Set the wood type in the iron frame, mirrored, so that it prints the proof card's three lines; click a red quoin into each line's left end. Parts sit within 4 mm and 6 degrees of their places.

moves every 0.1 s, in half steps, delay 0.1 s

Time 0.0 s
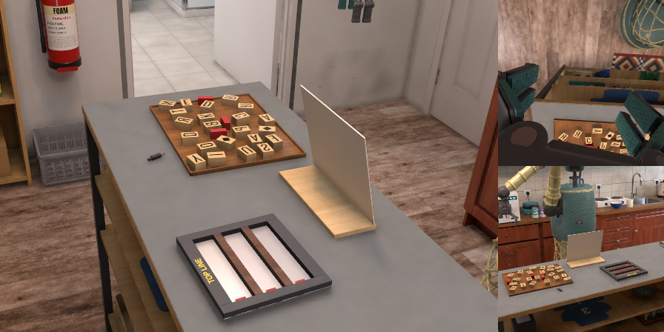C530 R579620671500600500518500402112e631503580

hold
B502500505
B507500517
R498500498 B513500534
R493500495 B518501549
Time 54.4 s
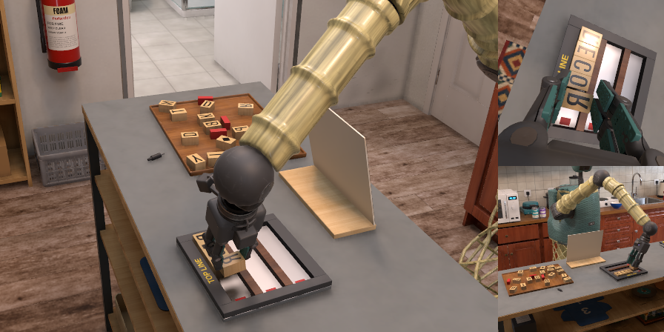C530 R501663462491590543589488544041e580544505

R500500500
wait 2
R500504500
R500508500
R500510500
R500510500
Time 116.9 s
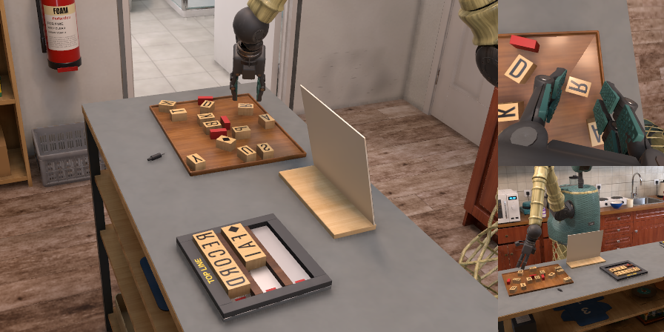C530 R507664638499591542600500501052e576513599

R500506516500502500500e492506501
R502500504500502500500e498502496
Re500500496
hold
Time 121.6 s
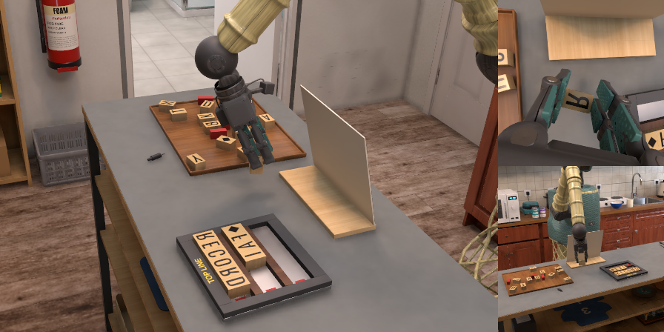C530 R516660538542591494499494400041e572519556

R507500363496560500500
R507500363496560500500
R505500365496560502500e529500443
R505500365496560502500e534500438
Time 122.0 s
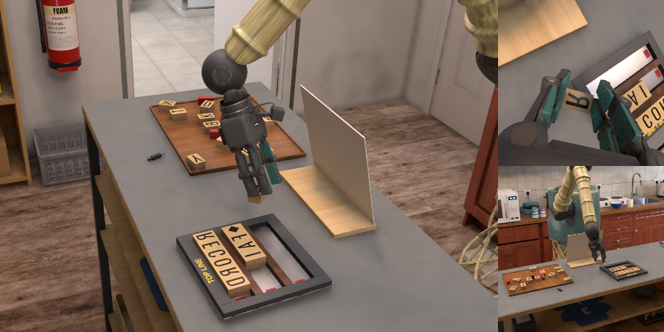C530 R517660509535590475457492410041e576520545

R505502365496560502500e536502438
R503504367496560504500e538504438
R500510379496556504500e536508438
R502514397496548504500e531512443
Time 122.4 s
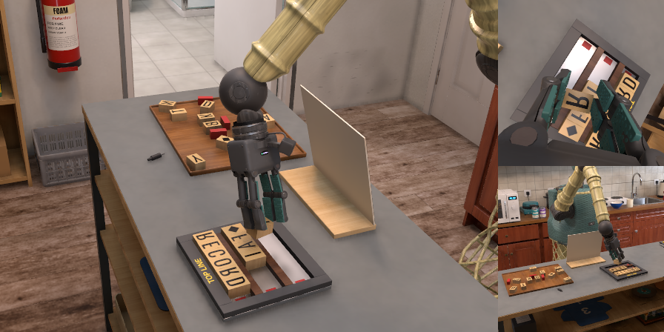C530 R518660480519590462423490437041e584521530

R501516428498534502500
R500514456498520502500
R498508480498510500500
hold
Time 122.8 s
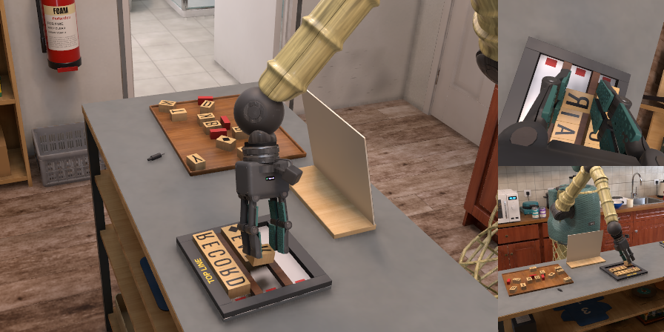C530 R518664466509590458412488455041e589523520

R500500500
hold
hold
R500504500
R500508500
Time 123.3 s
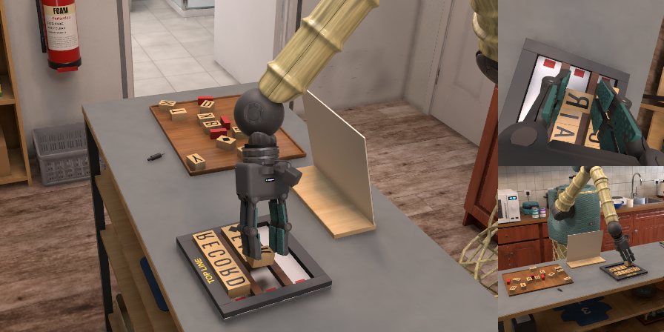C530 R518664466509590457411488456041e588523520

R500512500
R500512500
R500510500
R502510500
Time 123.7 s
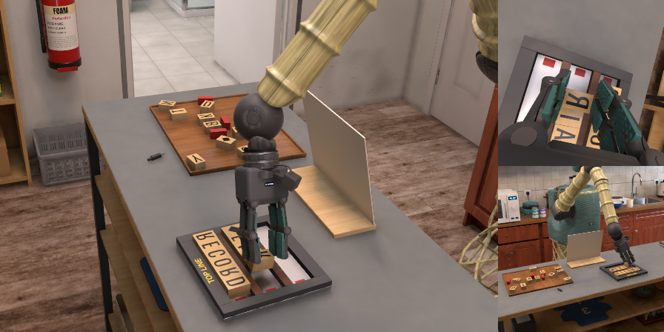C530 R517666466509590457411488456041e587525520

R502510500
R502508502
R504504502
R504504502502500498500
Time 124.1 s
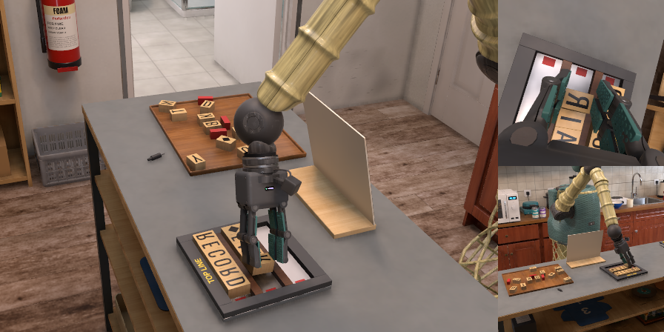C530 R518668466509590457411488456041e586526520

R500504500505500491500
R498508498507500487500
R496510498507500487500
R496508500505500489500
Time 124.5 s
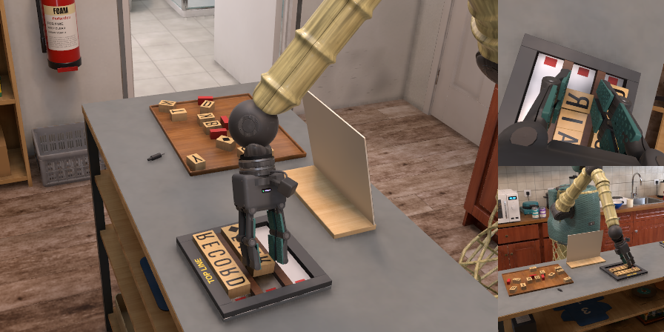C530 R518669466514591460411494455041e585528517

R496508502
R496508502500500498510
R498502502500500500504
R500500500
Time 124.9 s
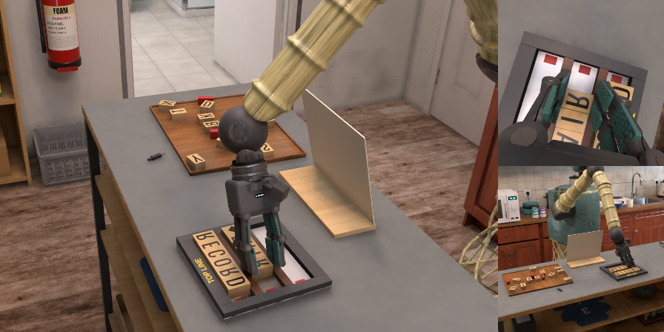C530 R517671466519591462411500455043e583531516

hold
R502500498
hold
hold
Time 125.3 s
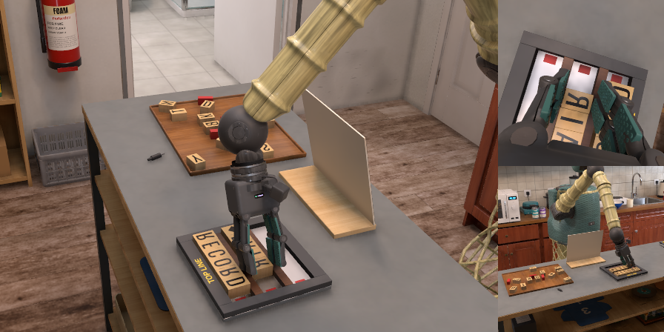C530 R517671466519591462411500455045e583531515

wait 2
R500484500
R500470502
R500462516500492500500e515482509
R497462534500482500507
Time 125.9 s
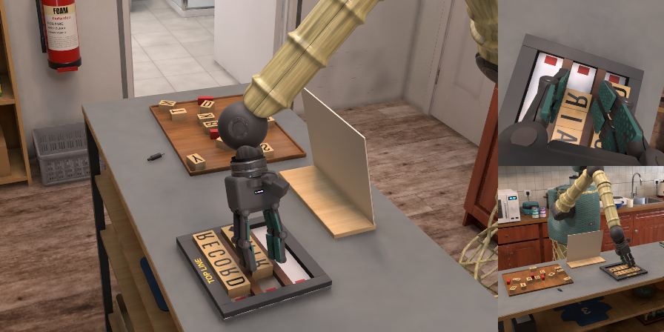C530 R516668466519591462411500455045e585530516

R492472561500468500500
R489480588500454500500
R487490610500444498500
R486498620500438498500e457500554
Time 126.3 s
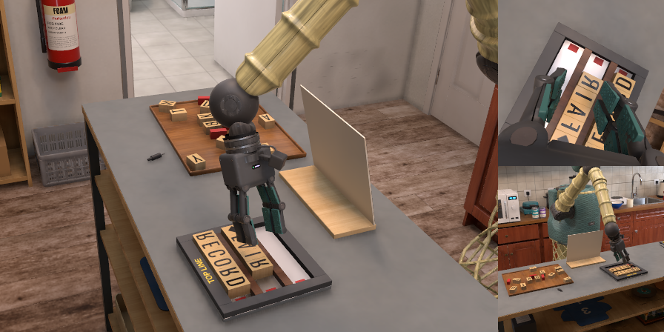C530 R515662479526591467423499436052e583526524

R484502624502436500500
R484500624502436500500
R482500626502436500500
R481500629502436500500
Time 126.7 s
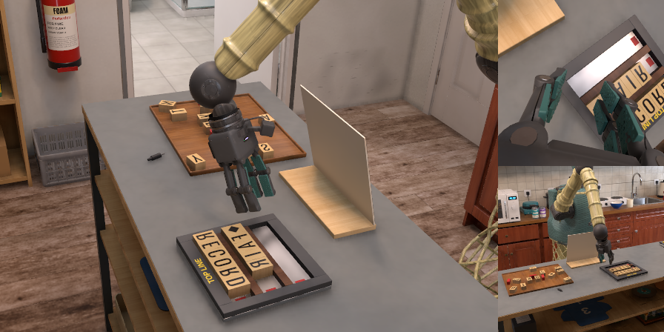C530 R512662505538591483460499408052e574526536

R478500627502434500500
R478500627502434500500
R478500627502436500500
R478500627502436500500e488496539
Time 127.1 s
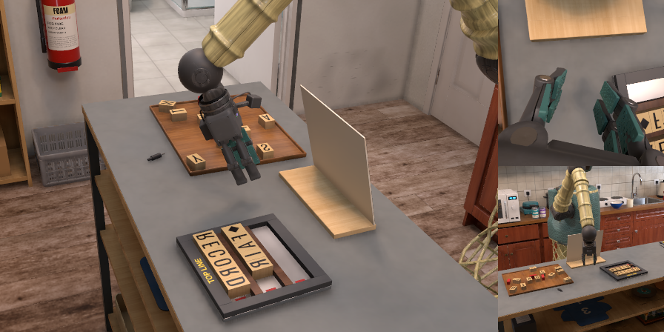C530 R508661533542591502507500400052e568525548

R476500625502434500500
R476500625502434502500
R474502625502434502500
R474504625502436500500
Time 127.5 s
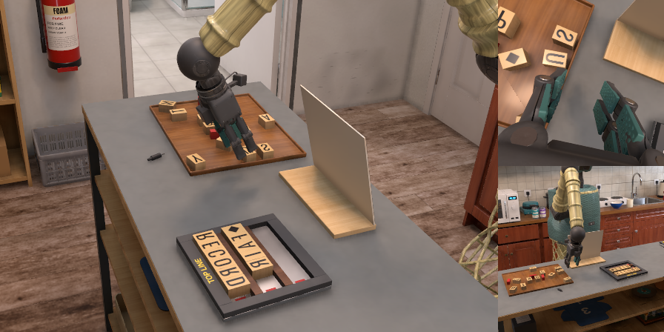C530 R503662560536591522552500415052e566524559

R475510611502442500500
R479514594502450502500
R484514566502464502500
R492512539500478502500
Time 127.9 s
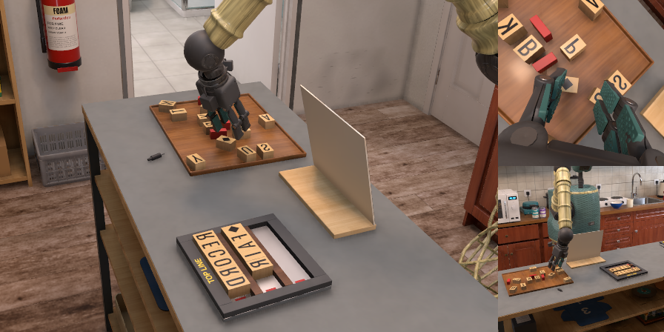C530 R498664585524591535583500444052e565522570

R496510519500490502500
hold
R500498498502498500500
hold
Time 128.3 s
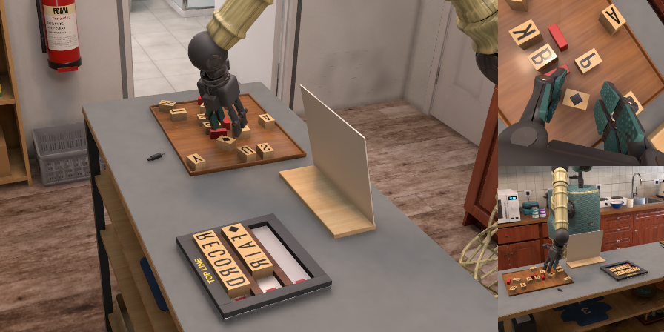C530 R497666590520591537588500452052e564523572

R500500498
R500512500
R500522500
R502524500
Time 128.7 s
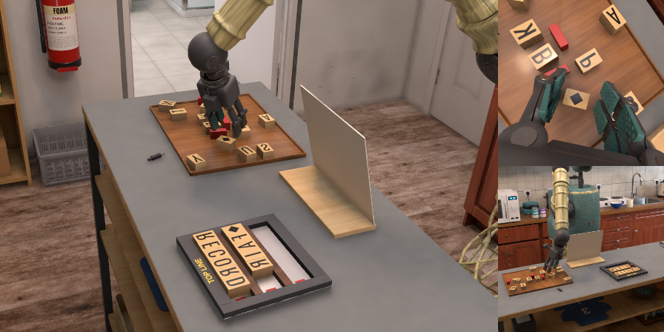C530 R497666590520590538588500453052e564523571

R502520500
R502516500
R500512500
hold
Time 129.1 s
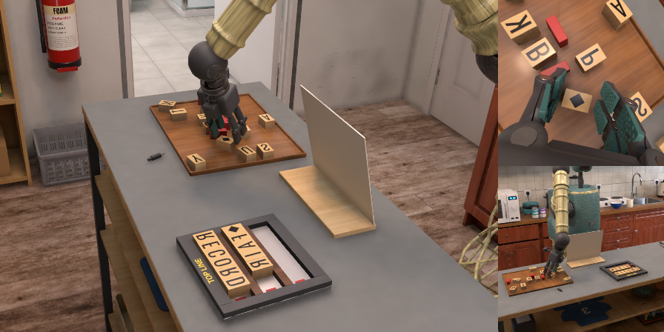C530 R497671590520590538588500453052e561526571

hold
R502498500500500500479
hold
hold
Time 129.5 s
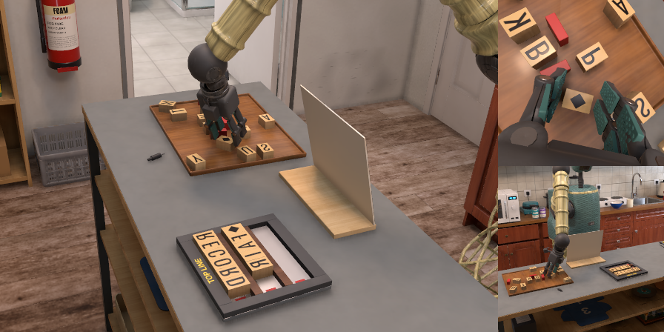C530 R497672590520590538588500453052e561527571

hold
hold
hold
R500482498
R502462496
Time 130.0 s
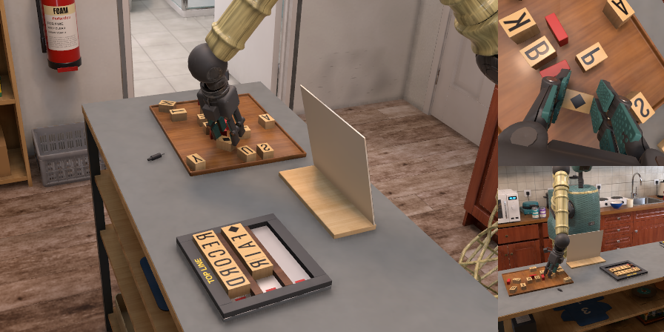C530 R497672590520590538588500453041e561527571

R504450483500496502500
R509450465500492502500
R514460434502486502500
R517474408502480502500
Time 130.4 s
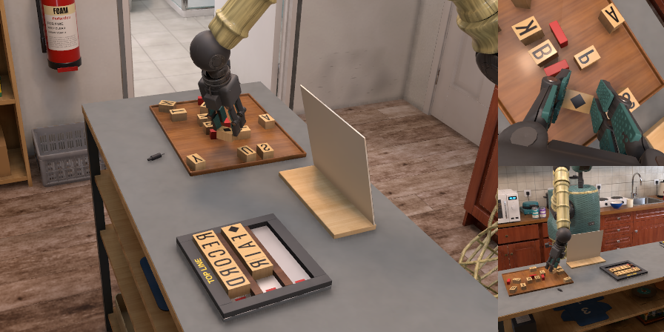C530 R497663586518591538590501456041e567521570

R521486387502476502500
R524494377500474502500
R526500373500474502500
R524500373500474502500
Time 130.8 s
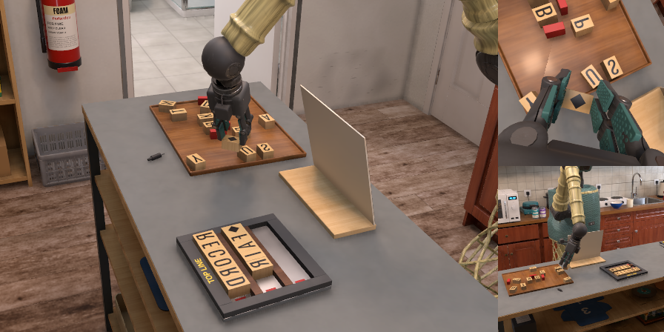C530 R501659563509590542596503472041e574517555

R524500373498472504500
R524500373498472504500
R524498373498472504500
R524498373498474502500
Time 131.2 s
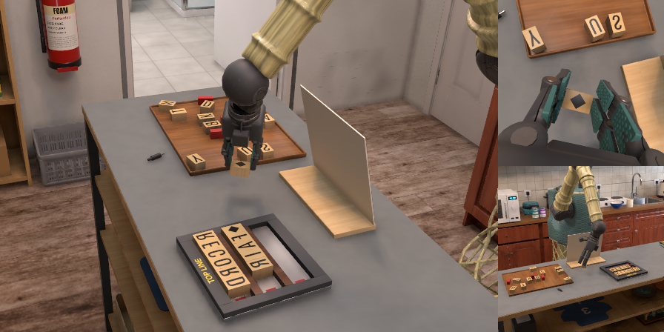C530 R506660536498590543600506492041e582517539

R524500373498474502500
R524500373500472504500
R523500371498472504500
R523500371498472502500
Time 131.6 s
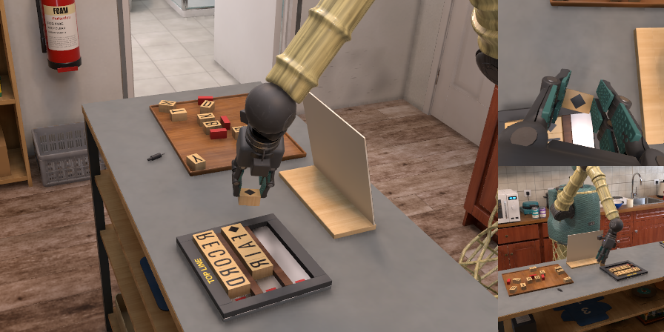C530 R511659508487590542599508513041e589519525

R522502373498472502500
R522506375498474504500
R521510385498476504500e516524458
R519514404498478502500e490522481
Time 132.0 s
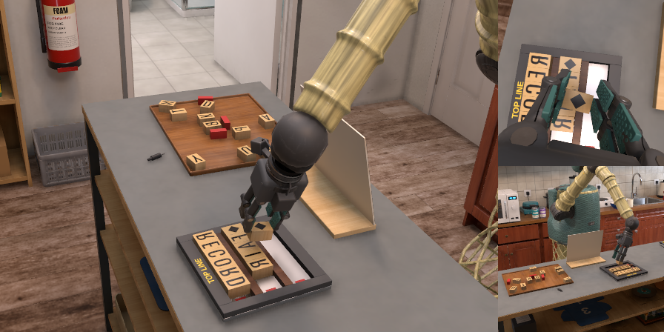C530 R516660480477590538594511533041e595524513

R511516433498484502500e483518494
R504514461496492500500e491514493
R504510483498496500500e497508494
R501500494
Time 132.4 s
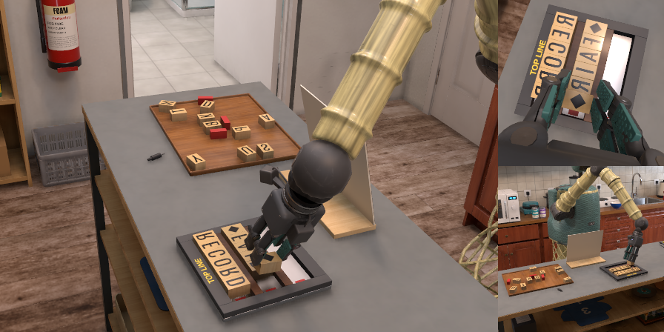C530 R519664464471589534589512543041e594529509

hold
hold
hold
hold
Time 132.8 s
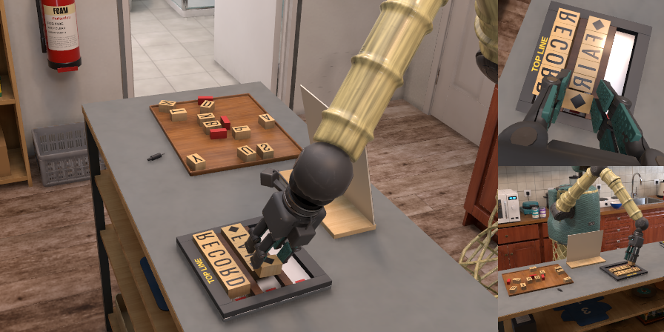C530 R519664463471589534589512544041e593529509

hold
R500500502
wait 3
R500502500
R500506500
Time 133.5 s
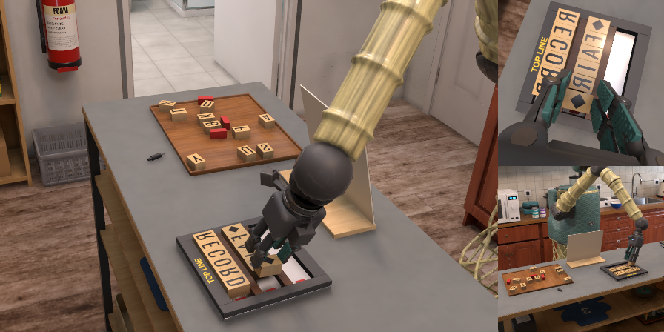C530 R519664463471589534589512544041e593529509

R502510500
R502510500
R500510500
R500512500
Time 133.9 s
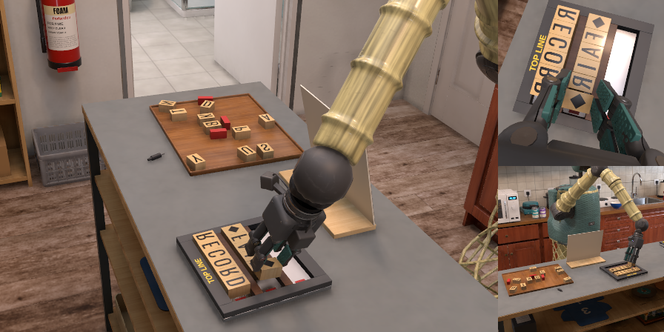C530 R519666463471589534589512544041e593530508

R500512500
R502510500
R504506502
R506502503
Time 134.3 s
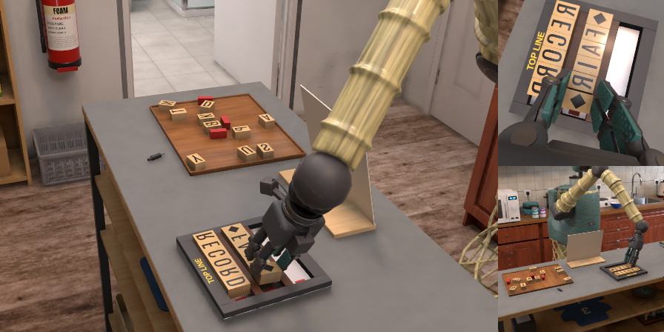C530 R519668463471589534589512544041e593531507

R502502502503500494500
R498506500507500485500
R496510500506500483500
R496512502505500487500
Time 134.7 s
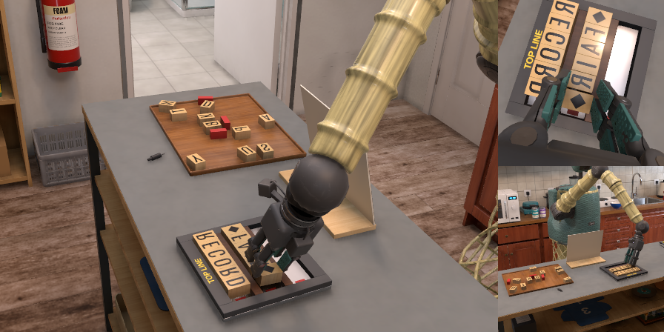C530 R519669463475590536589507544041e589533508

R498508502505500491500
R498508502
R500506502500500500510
R500502502500500500504
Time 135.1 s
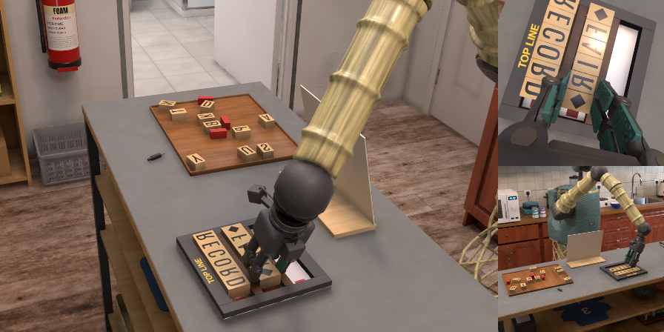C530 R518671464481590539590500544041e584536509

hold
R500500498
hold
hold
